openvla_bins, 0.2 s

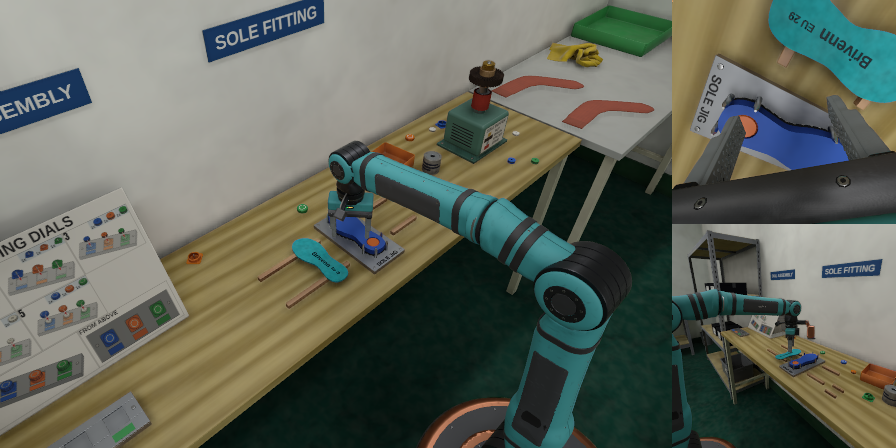R 39 21 1270, 2 73 68, -100 -5 8, 76. Camera 976, -1 -74 -68

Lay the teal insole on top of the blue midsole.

111 133 123 128 92 96 176
